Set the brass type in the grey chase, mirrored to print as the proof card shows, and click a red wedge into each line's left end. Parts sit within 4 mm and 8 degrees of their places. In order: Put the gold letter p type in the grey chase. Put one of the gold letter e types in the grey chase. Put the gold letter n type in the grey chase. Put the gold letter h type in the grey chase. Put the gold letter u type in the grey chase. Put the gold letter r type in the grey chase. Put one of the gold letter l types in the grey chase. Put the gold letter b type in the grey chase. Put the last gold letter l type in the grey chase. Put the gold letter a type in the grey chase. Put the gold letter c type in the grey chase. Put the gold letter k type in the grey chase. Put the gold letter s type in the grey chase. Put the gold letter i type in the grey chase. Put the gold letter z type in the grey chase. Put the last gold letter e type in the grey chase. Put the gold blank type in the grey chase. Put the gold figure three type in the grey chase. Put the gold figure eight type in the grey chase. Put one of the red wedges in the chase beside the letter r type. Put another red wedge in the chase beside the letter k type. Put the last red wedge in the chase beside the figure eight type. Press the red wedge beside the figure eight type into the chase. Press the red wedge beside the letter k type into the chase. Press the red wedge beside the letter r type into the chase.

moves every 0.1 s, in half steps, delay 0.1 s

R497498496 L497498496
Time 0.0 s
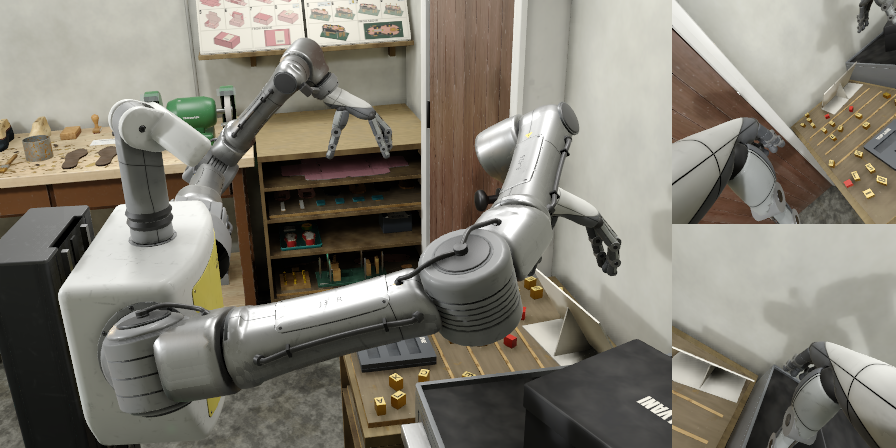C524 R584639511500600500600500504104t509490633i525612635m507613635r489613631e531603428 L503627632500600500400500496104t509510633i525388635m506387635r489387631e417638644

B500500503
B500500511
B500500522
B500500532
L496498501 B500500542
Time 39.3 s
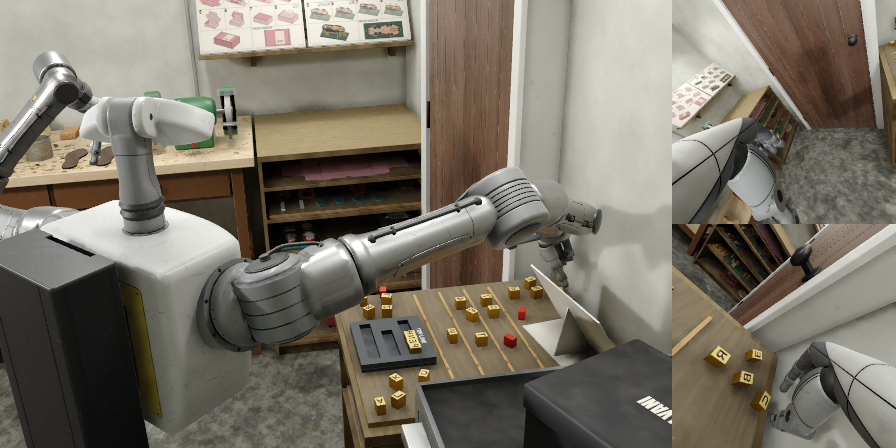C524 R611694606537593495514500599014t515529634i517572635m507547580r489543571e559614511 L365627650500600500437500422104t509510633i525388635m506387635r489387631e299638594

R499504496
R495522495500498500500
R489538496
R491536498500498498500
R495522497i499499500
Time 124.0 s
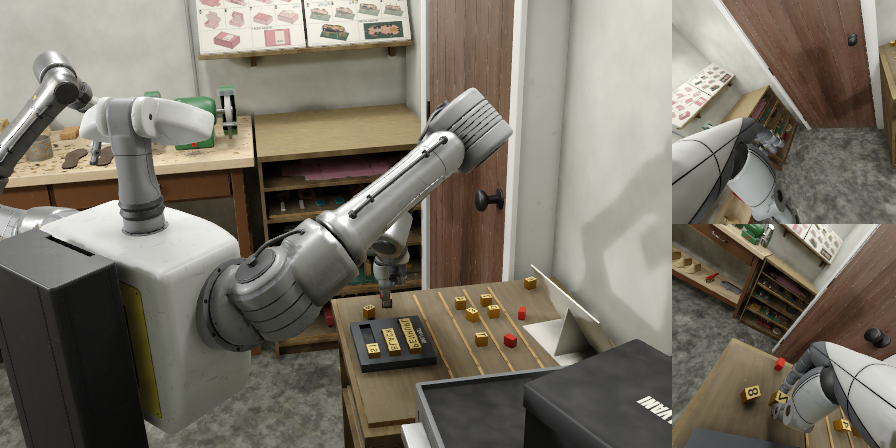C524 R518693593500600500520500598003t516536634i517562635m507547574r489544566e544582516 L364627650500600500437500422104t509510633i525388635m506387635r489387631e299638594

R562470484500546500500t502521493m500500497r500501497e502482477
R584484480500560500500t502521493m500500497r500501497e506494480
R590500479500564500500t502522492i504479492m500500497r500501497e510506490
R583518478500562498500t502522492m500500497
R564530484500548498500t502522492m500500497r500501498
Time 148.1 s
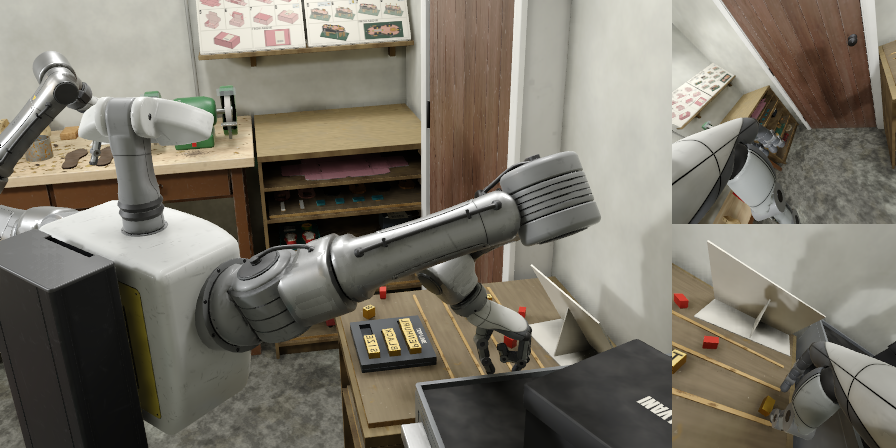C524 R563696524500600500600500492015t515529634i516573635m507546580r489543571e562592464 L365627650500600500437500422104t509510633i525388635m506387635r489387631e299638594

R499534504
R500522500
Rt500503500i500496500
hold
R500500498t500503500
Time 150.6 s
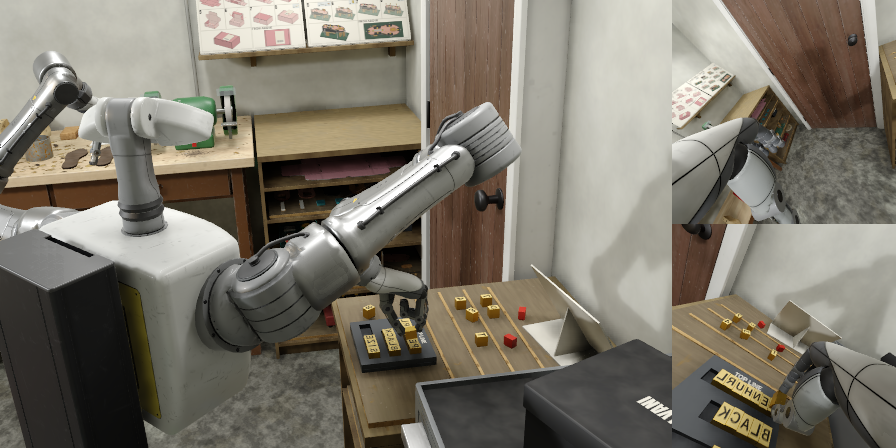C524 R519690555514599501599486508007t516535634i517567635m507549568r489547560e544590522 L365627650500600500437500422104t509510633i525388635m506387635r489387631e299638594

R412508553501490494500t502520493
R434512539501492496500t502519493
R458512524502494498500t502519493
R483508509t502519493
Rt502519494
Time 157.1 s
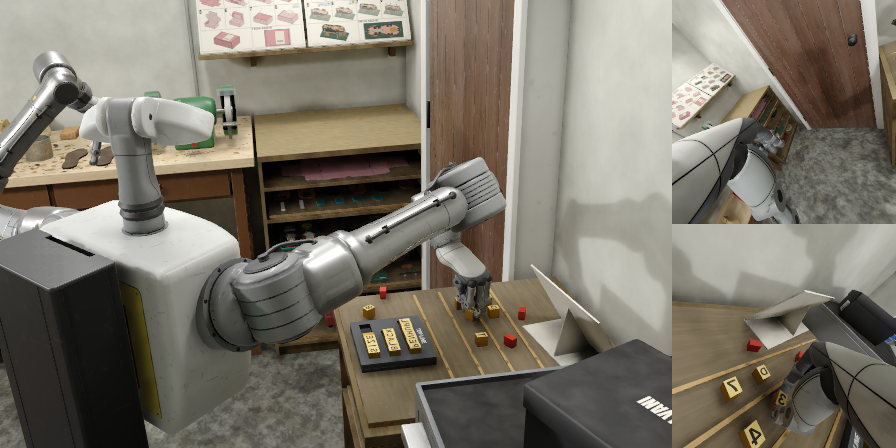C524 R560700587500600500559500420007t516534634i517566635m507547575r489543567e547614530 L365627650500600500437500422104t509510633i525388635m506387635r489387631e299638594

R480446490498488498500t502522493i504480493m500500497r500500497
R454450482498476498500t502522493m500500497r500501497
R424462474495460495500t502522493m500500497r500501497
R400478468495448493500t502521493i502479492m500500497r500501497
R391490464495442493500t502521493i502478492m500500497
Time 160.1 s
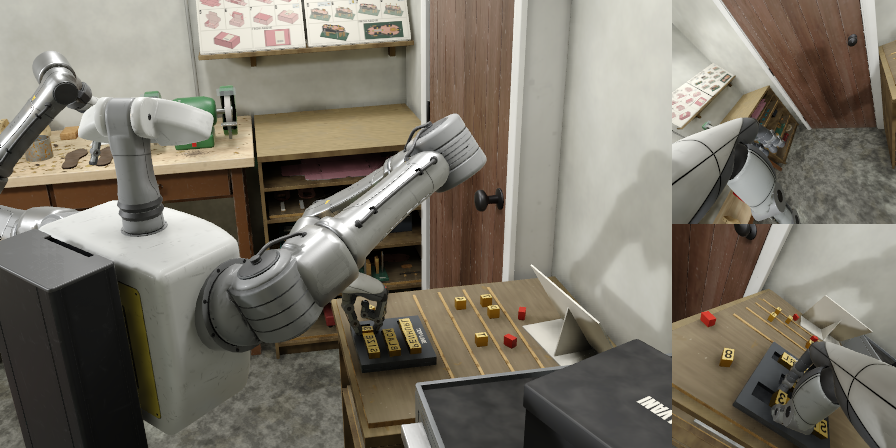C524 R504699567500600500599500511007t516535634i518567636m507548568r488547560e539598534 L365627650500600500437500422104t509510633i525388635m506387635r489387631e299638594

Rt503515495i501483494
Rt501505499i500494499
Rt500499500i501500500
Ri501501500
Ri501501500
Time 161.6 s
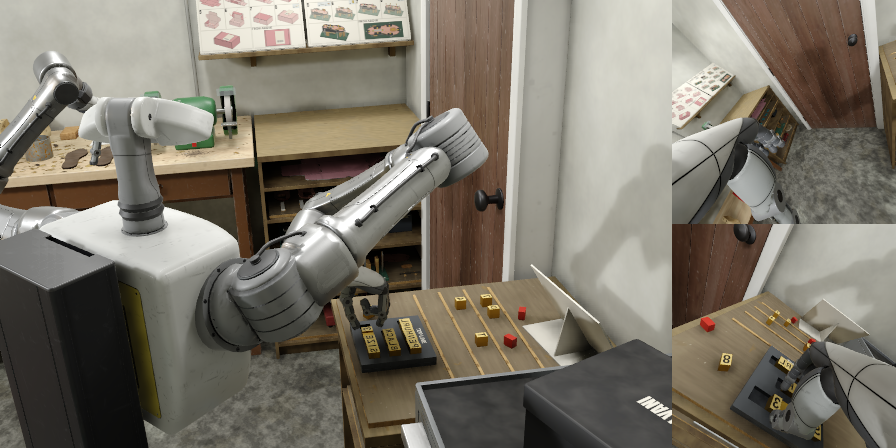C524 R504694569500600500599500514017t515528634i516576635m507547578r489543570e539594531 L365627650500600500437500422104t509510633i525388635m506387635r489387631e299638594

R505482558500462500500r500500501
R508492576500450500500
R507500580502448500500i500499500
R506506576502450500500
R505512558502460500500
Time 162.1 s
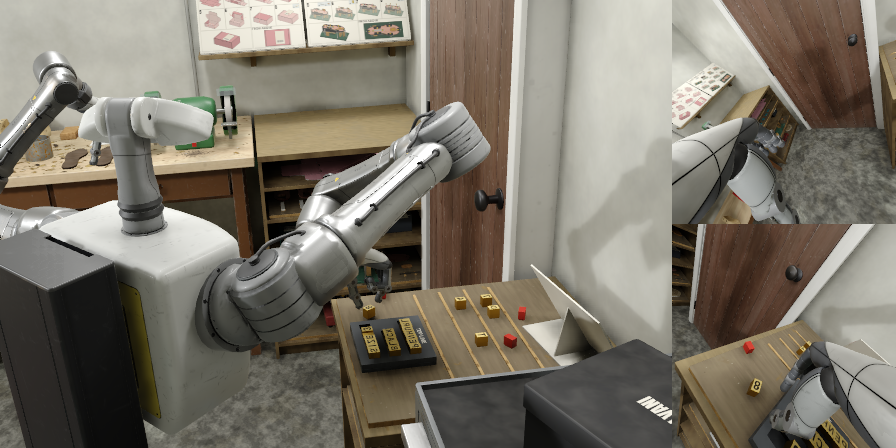C524 R506692588500600499584500554016t515528634i516573636m507547580r489543571e540593530 L365627650500600500437500422104t509510633i525388635m506387635r489387631e299638594

R504516534502474502500
R501512514502488502500
hold
R500498498
R500498498502500500500
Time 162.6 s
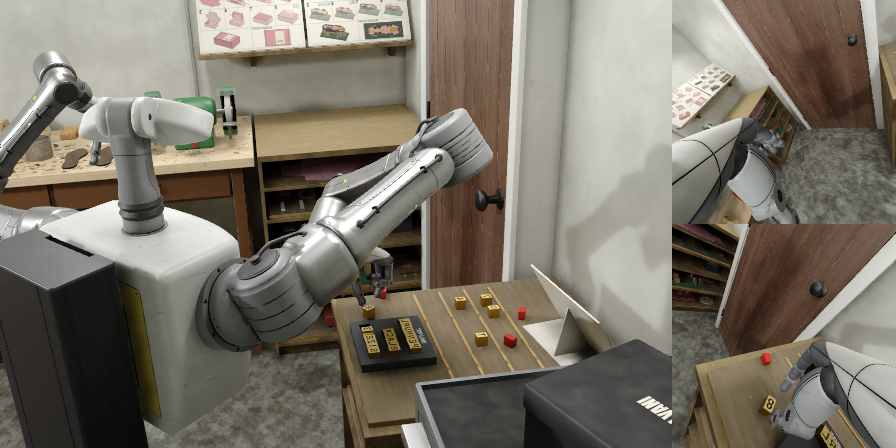C524 R506694593500600500578500563016t515528634i516573636m507547580r489543571e540595530 L365627650500600500437500422104t509510633i525388635m506387635r489387631e299638594

hold
R499502496e495498505
R498520498
R494536503500498500500
R496536503
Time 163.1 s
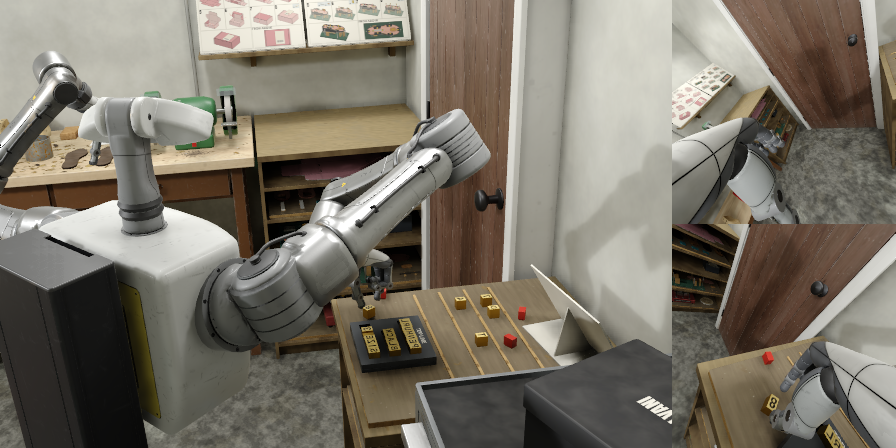C524 R505700594500600500577500564016t515528634i516573636m507547580r489543571e539597532 L365627650500600500437500422104t509510633i525388635m506387635r489387631e299638594

R500524498t500502500i500498500
Rt501505500i500495500
R501500496i500495500
Rt501504500i500494500
Rt501504500i501494500
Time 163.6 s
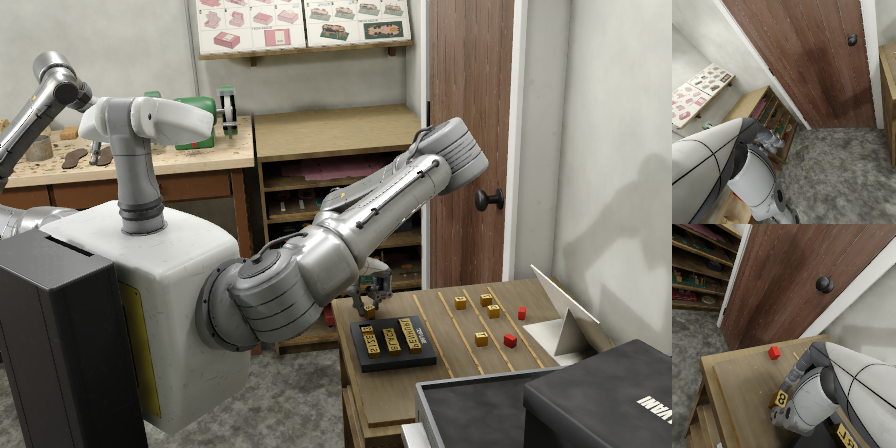C524 R505702594500600500577500564009t516532634i516569636m507547580r489543571e539599534 L365627650500600500437500422104t509510633i525388635m506387635r489387631e299638594

Rt500503499i500496499
Rt501511497i502489496m500500498r500500498
Rt502519494i503482493m500500496r500500497
R500494498t502522492i503480492r500500497
R500474498t502522493i503480493m500500497r500500497
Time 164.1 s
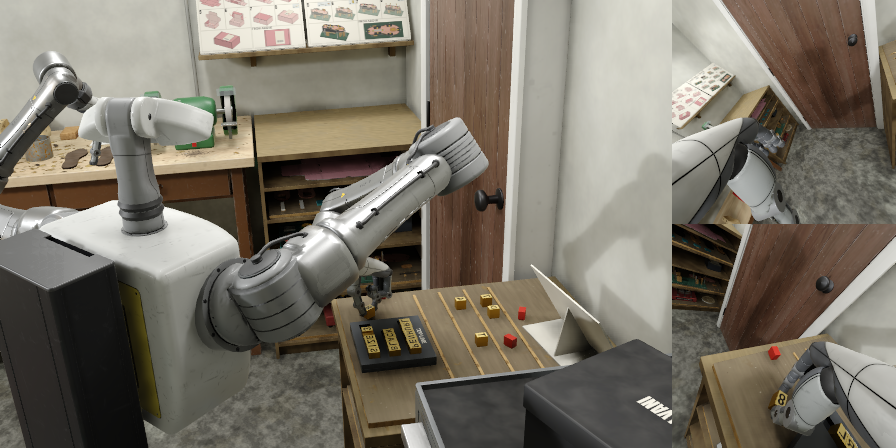C524 R505702594500600500577500564007t516534634i517566635m507547577r489543569e539599533 L365627650500600500437500422104t509510633i525388635m506387635r489387631e299638594

R499454496500502500500t502522493m500500497r500500497
R499446492500516502500t502521493m500500497r500500497
R500450490500534502500t502521493m500500497r500500497
R500464488498556502500t502521493m500500497r500501497
R499480484499574504500t502521493m500500497r500501497
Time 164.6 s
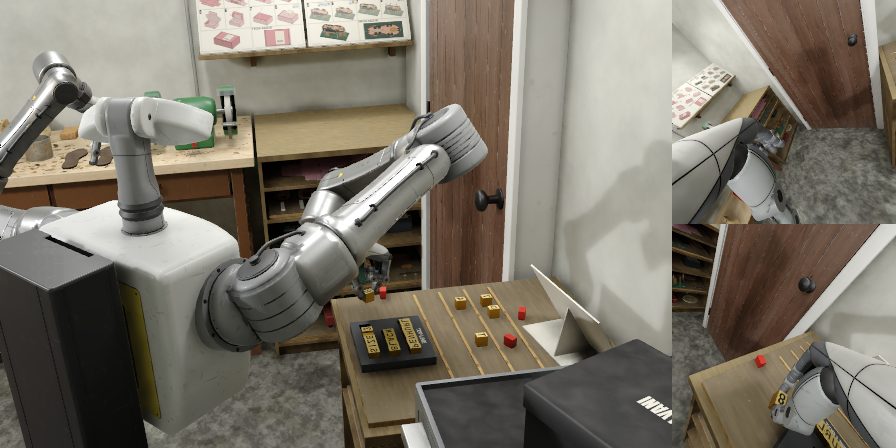C524 R505690593499600500590501543007t516534634i517567635m507547572r489544564e537593533 L365627650500600500437500422104t509510633i525388635m506387635r489387631e299638594

R499490482499582504500t502521493m500500497r500501497e472514534
R498496480499584504500t502521493m500500497r500501498e474520533
R496500478499584504500t502521493m500501497e481524528
R498500478499584504500t502521493r500502499e490532522
R498500480501584504500t502521493m500501499e497536517
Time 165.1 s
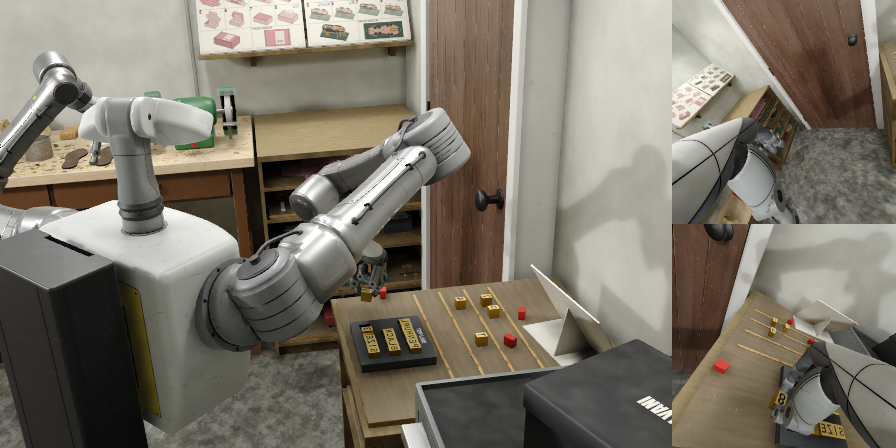C524 R504689588495600502594505467007t516534634i517567635m507548568r489546561e533598539 L365627650500600500437500422104t509510633i525388635m506387635r489387631e299638594

R498500480501584504500t502521493e504534509
R498500478501584504500t502521493e511532502
R498500478503584504500t502521493e514528497
R498500480502582502500t502521493
R498500480502582502500t502521493
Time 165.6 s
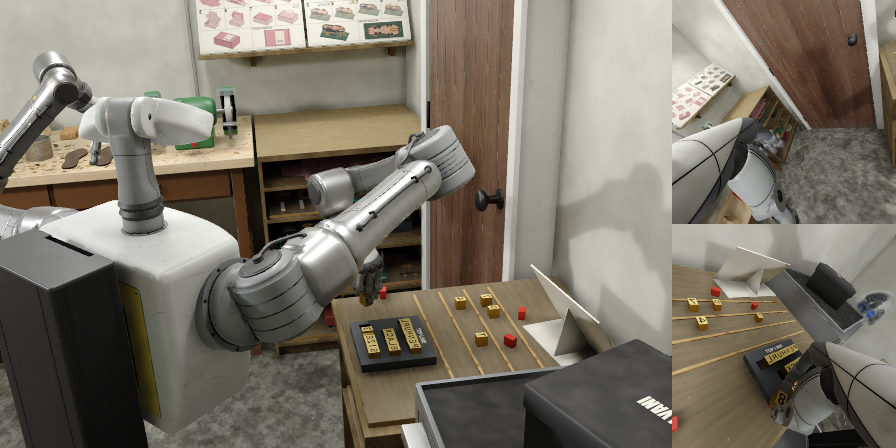C524 R504689583497600508543509410007t516534634i517567635m507549568r489547560e536605539 L365627650500600500437500422104t509510633i525388635m506387635r489387631e299638594

R498500478505584503500t502521493
R498498478505582503500t502521493
R498498480504582501500t502521493
R496500480504584499500t502521493
R494500481504584499500t502521493
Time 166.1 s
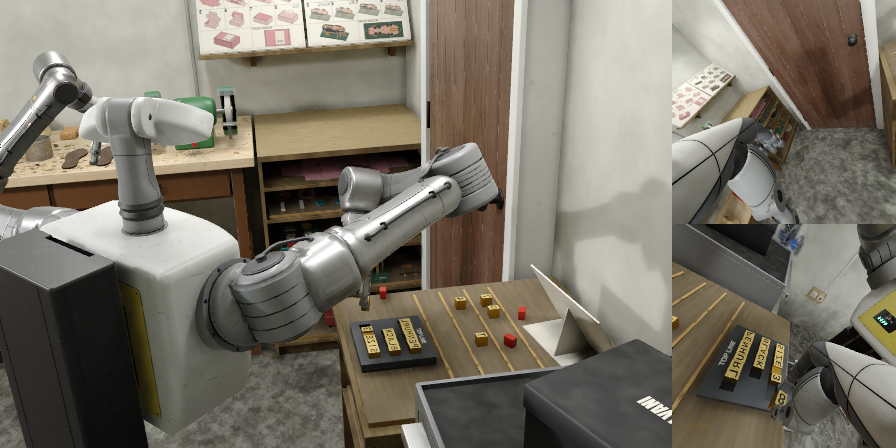C524 R503689579505599512467513406007t516534634i517567635m507549568r489547560e546610530 L365627650500600500437500422104t509510633i525388635m506387635r489387631e299638594

R496498480504582501500t502521493e536498452
R496498480504582501500t502521493e535494449
R496498480504582499500t502521493
R496504480504580497500t502521493
R497510482504576497500t502521493
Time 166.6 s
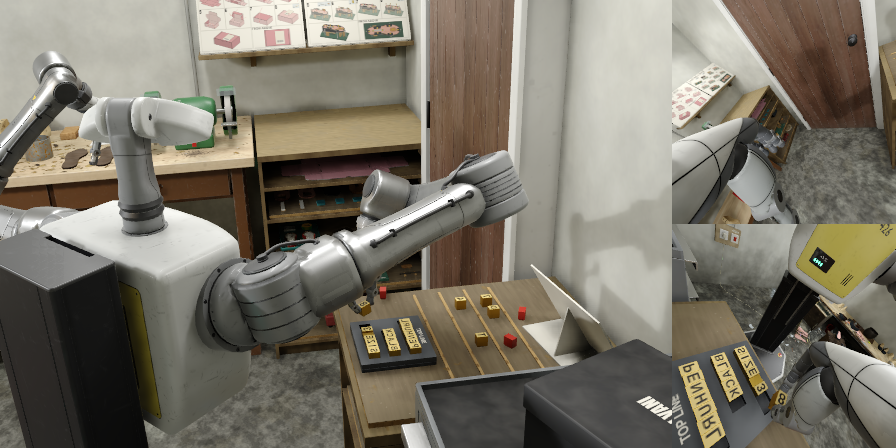C524 R502689574515599506412516456007t516534634i517567635m507549568r489547560e555608516 L365627650500600500437500422104t509510633i525388635m506387635r489387631e299638594

R498514488504558499500t502521493
R500514492502538500500t502521493
R501508494502518500500t502521493
Rt502521493
Rt502521493
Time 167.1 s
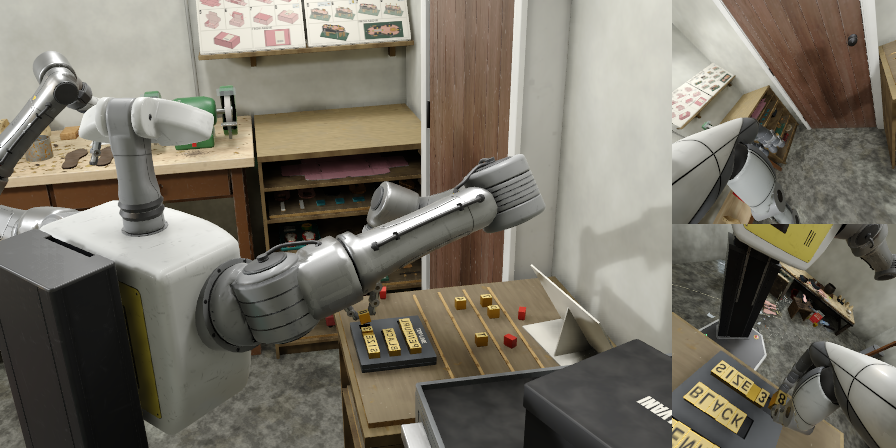C524 R502692572517598503403518486007t516534634i517567635m507549568r489547560e558608510 L365627650500600500437500422104t509510633i525388635m506387635r489387631e299638594

Rt502521493
R501502496t502521493
R503512495500502502500t502521493
R503520495500506502500t502521493
R503520495t502521493
R501514496t502521493
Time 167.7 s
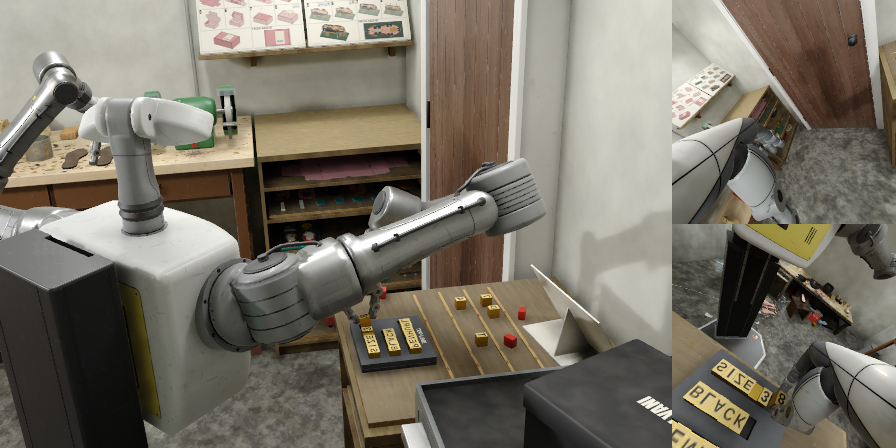C524 R502695572516599502402517489007t516534634i517567635m507549568r489547560e559610510 L365627650500600500437500422104t509510633i525388635m506387635r489387631e299638594

R497506496t502521493
R495502497t502521493
R501504496500500508500t502521493
R507506495497500519500t502521493
R511508494496500523500t502521493
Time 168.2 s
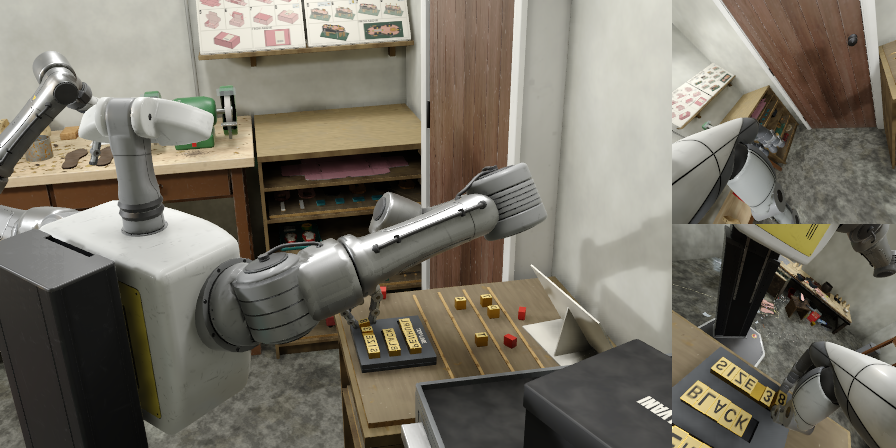C524 R503698572510599501401510489007t516534634i517566635m507549568r489547560e560614508 L365627650500600500437500422104t509510633i525388635m506387635r489387631e299638594

R509506496498500523500t502521493
R506504497t502521493
R501500496499500504500t502521493
Rt502521493
Rt502521493
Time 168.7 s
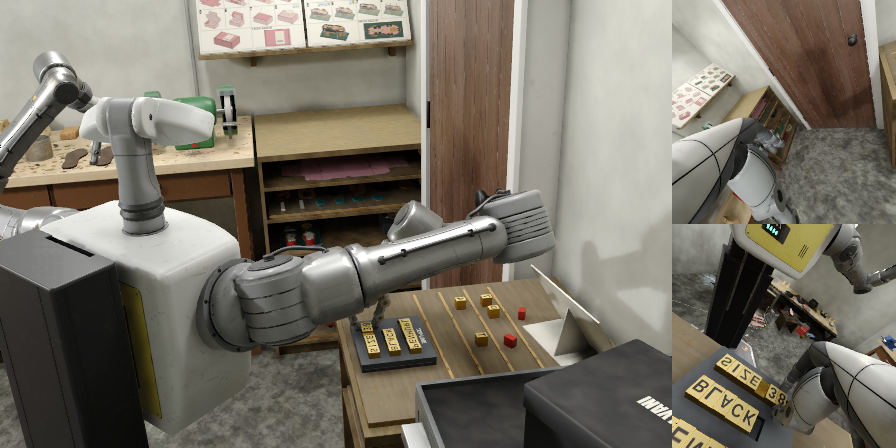C524 R503699572499600500401499488007t516534634i517566635m507549568r489547560e562620506 L365627650500600500437500422104t509510633i525388635m506387635r489387631e299638594

R501500496t502516495i502485495
Rt501505499i501495499
Rt500499500i500501500
hold
Ri500501500
Rt500499500i500501500
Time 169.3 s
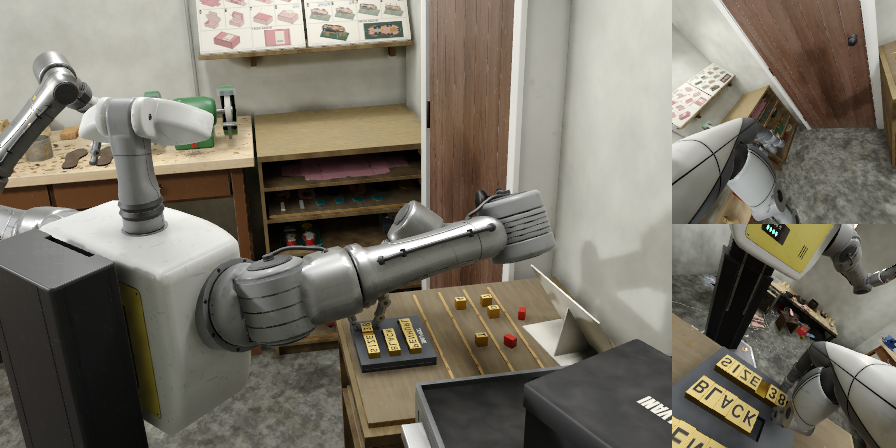C524 R503699571500600500401500488010t515532634i517568636m507549568r489547560e562620506 L365627650500600500437500422104t509510633i525388635m506387635r489387631e299638594

Rt500498500i500503500
Rt500496500i500505500
Rt500496500i500505500
Rt500496500i500504500
R500496498
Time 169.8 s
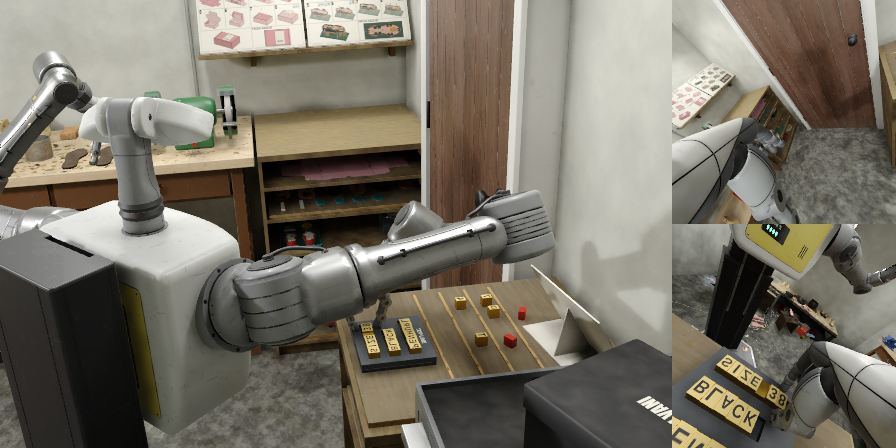C524 R503699571500600500401500488017t515528634i517573635m507549568r489547560e562620506 L365627650500600500437500422104t509510633i525388635m506387635r489387631e299638594

R500480498
R504464497500498500500t500501500i499500500m500499504r500499503
R519464494502484500500i499499500m500499506r500499506
R539472491500466500500t500502500m500500506
R565484488500444500500m500501505r500499506
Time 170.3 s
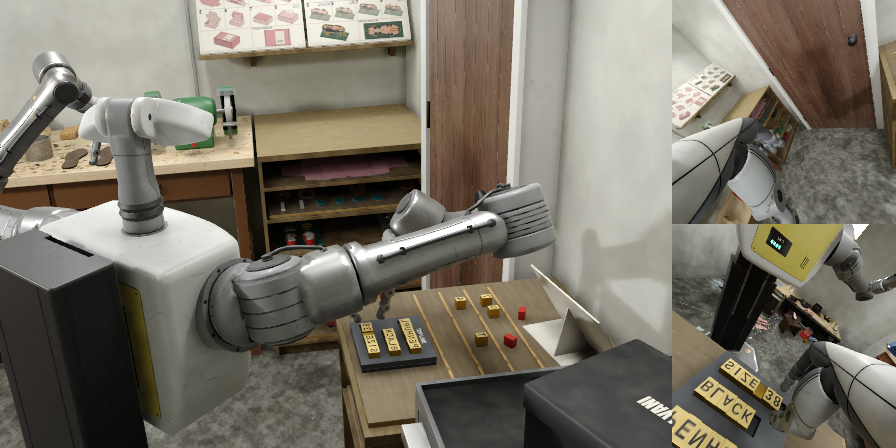C524 R508692570500600500403500476017t515528634i516574636m507547573r489546565e562617505 L365627650500600500437500422104t509510633i525388635m506387635r489387631e299638594

R587492486500426500500i500499500m500501504r500498505
R596496482500418498500r500498504
R594498482500418498500m500500502e482490536
R596498482500416498500m500500502r500500501e482484534
R596498482499416496500
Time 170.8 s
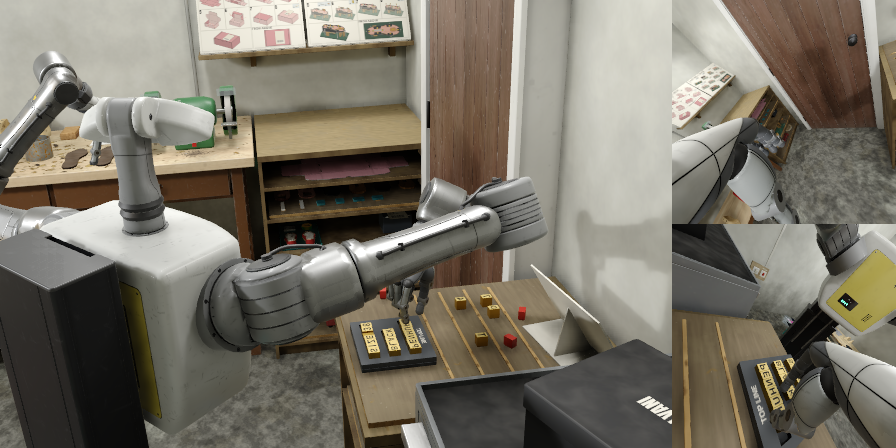C524 R535691566498600501451500413016t515529634i516573636m507548578r489544571e559615511 L365627650500600500437500422104t509510633i525388635m506387635r489387631e299638594

R596500480499416496500m500500502
R596498482499416496500
R598498481499416496500
R596500482499418496500m500499501
R594504482499420496500
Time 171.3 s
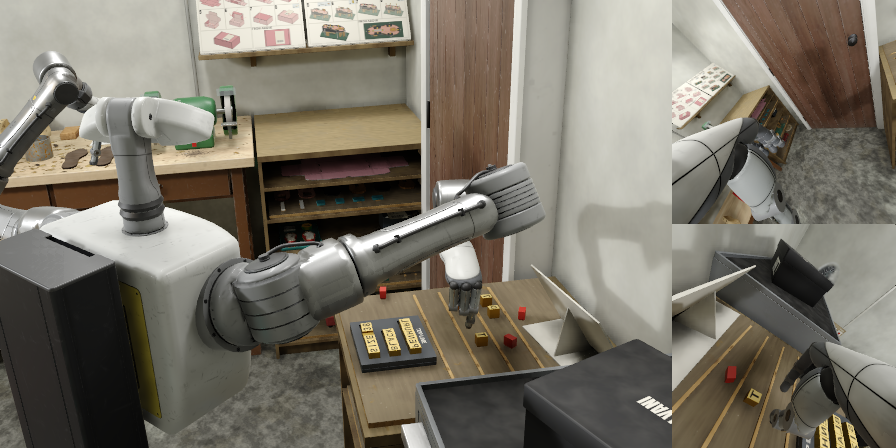C524 R561692562498600500525501403016t515529634i516573636m507547580r489544571e558610510 L365627650500600500437500422104t509510633i525388635m506387635r489387631e299638594

R588508483499424496500
R568514485500440498500e506482477
R543518490502460498500
R521512494502480498500
hold
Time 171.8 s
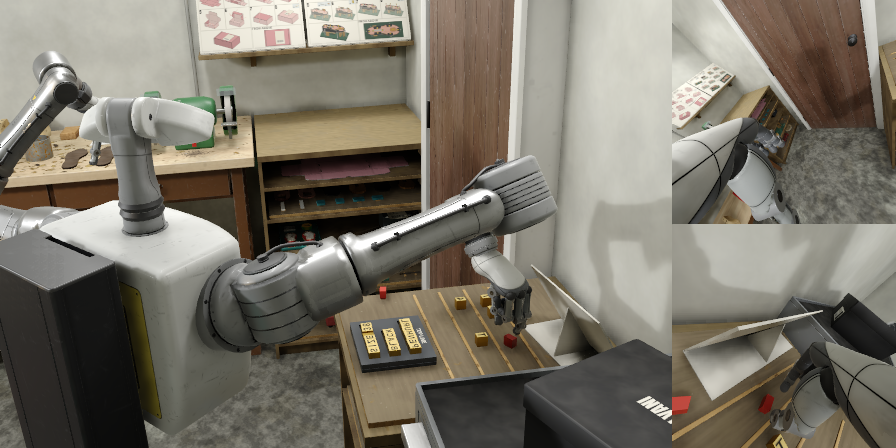C524 R574695560499600500560501420015t515529634i516573636m507547580r489544571e560606504 L365627650500600500437500422104t509510633i525388635m506387635r489387631e299638594

hold
hold
R504520499500494498500
R506538501500490498500
R506536499
R504520497t500502500i500498500
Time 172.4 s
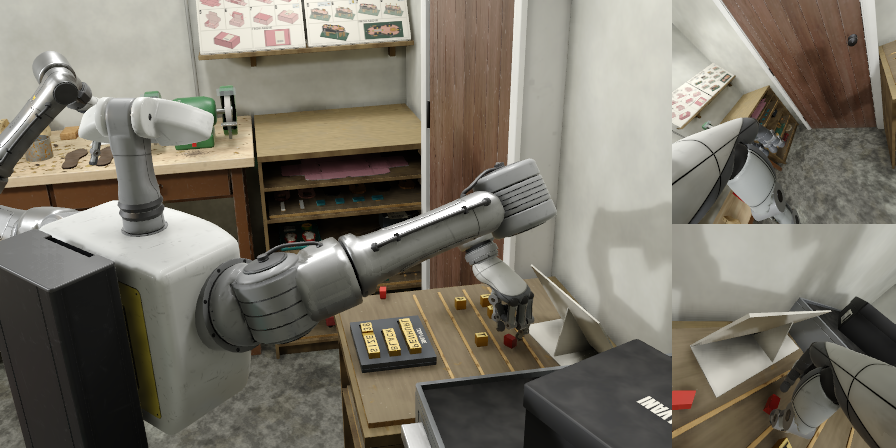C524 R575701560500600500564500423015t515529634i516573636m507547580r489544571e560609505 L365627650500600500437500422104t509510633i525388635m506387635r489387631e299638594

R500508498t501505500i500494500
hold
Rt501504500i501494500
R500500498500498500500t500500499i500498500
Rt500508498i501491497m499500499r500500499
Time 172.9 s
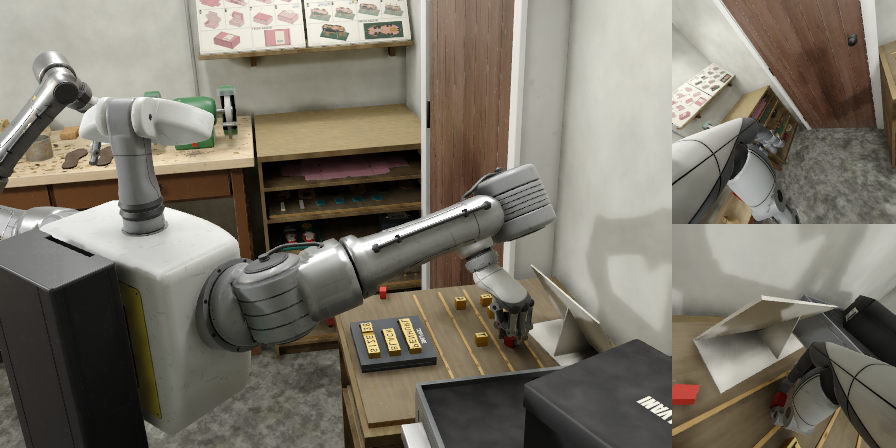C524 R575702560500600500564500423009t516532634i517568636m507547580r489544571e560610506 L365627650500600500437500422104t509510633i525388635m506387635r489387631e299638594

Rt501516495i502484494m500500497r500500497
Rt502522493i504479492m500500496
R501494496t502522493i503481493r500500497
R501476496t502522493m500500497r500500497
R496454499t502521493m500500497r500500497
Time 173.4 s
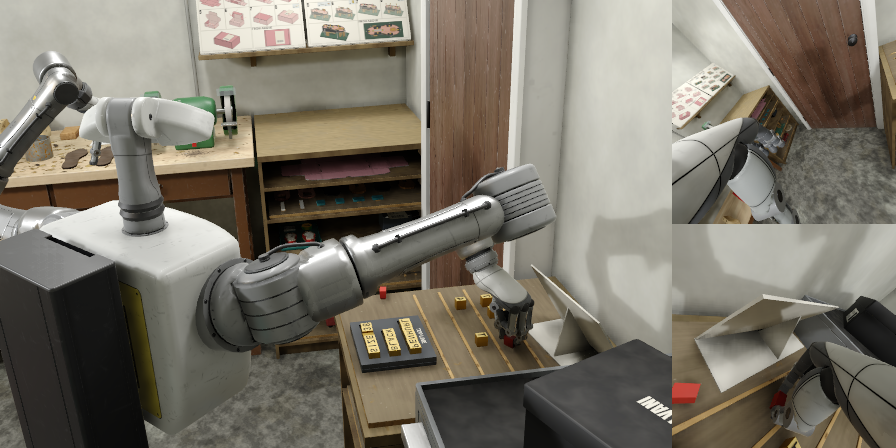C524 R575700560500600500564500424007t516534634i517566635m507547576r489544567e560609505 L365627650500600500437500422104t509510633i525388635m506387635r489387631e299638594

R478446504500490498500t502521493m500500497r500500497
R459450512498476498500t502521493m500500497r500501497
R431464523495462497500t502521493m500500497r500501497
R408478532495450495500t502521493m500500497r500501497
R399490535495444493500t502521493m500500497
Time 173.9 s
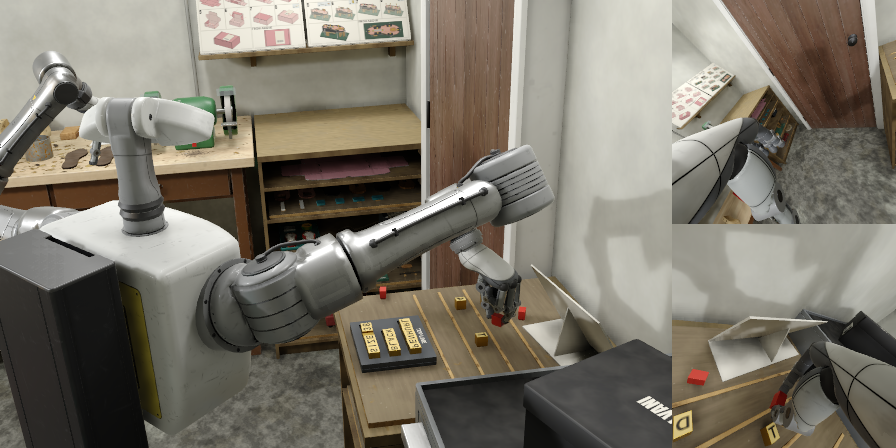C524 R561690565504600498583496444007t516534634i517566635m507547571r489545562e557600508 L365627650500600500437500422104t509510633i525388635m506387635r489387631e299638594

R397496534497444493500t502521493m500501497r500501498
R396500532497446493500t502521493
R398500532499446492500t502521493r500501499e456482559
R402504533499446492500t502521493
R408510530499448494500t502521493
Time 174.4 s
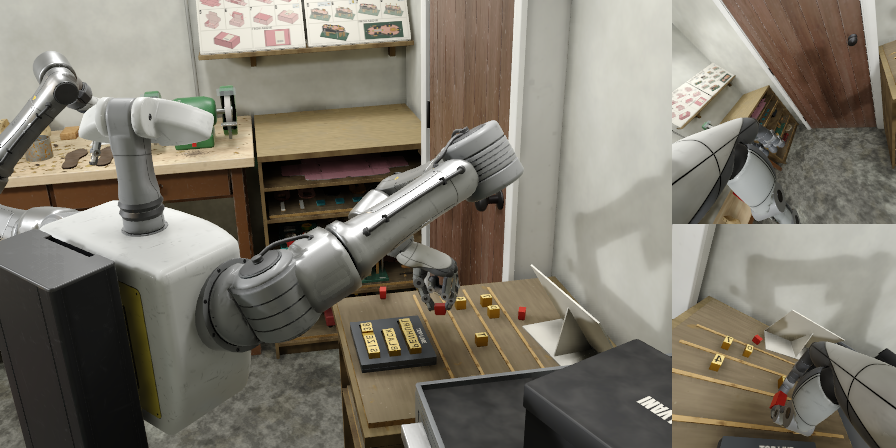C524 R536690574512599499598488487007t516534634i517566635m507548568r489546560e546595523 L365627650500600500437500422104t509510633i525388635m506387635r489387631e299638594

R429514522501460496500t502521493
R455514511502476498500t502521493
R480508504t502521493
R496502499500496500500t502521493
Rt502521493
